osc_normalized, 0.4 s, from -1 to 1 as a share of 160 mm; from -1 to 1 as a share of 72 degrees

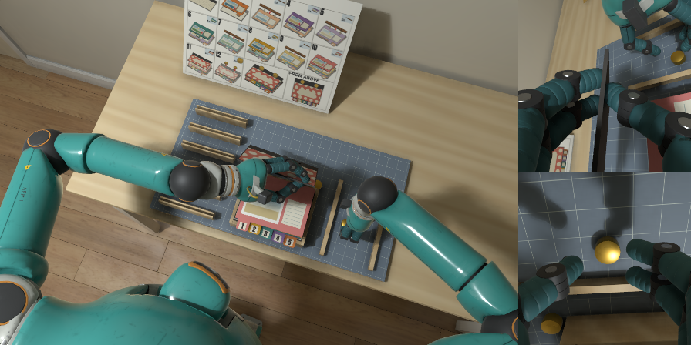R 413 -265 862, 0 -1 -100, -100 0 0, 32, tips 0 -25 146, 12 24 147, -12 24 147. L 423 -120 1012, 41 -79 -45, -76 -2 -65, 0, tips 0 7 144, 12 -7 146, -12 -7 146. Base. Camera 165 -121 1839, 29 10 -95, 31 -95 0

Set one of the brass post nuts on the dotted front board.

[-0.020, 0.014, -0.027, 0.000, 0.000, 0.000, 0.49, 0.000, 0.000, 0.000, 0.000, 0.000, 0.000, 0.000, 0.000, 0.000, -0.261, -0.056, -0.177, 0.000, -0.232, 0.004, 1.00, 0.000, 0.000, 0.000, 0.000, 0.000, 0.000, 0.000, 0.000, 0.000, 0.000, 0.000, 0.000]
